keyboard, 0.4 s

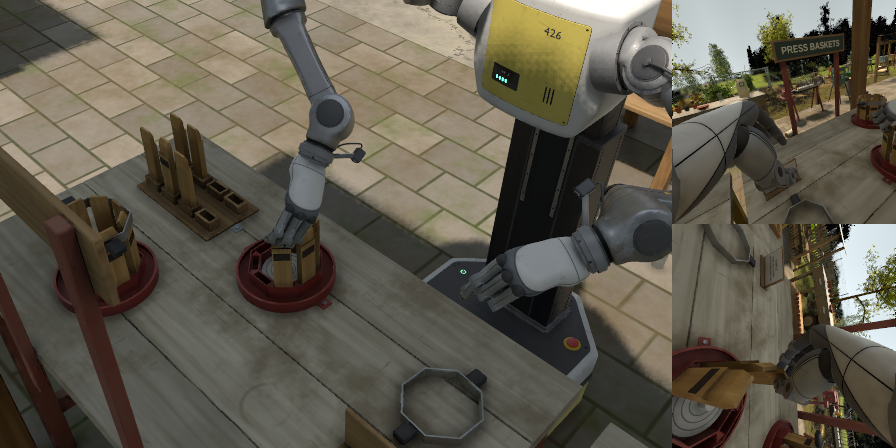R -93 881 970, -54 84 0, 4 3 -100, 9, tips 17 42 132, 25 67 134, 6 66 131, -11 76 131. L 214 747 704, -50 83 23, 79 33 51, 24, tips 14 -22 134, 17 -79 135, 7 -47 80, -11 -44 71. Base. Camera 1048, 0 66 75, 100 -1 0

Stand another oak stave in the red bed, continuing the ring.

R> a44 r48 w52 k1 e7 j1 z20 thumb -2 -14 2 index 0 8 1 middle 0 9 3 ring 0 3 0
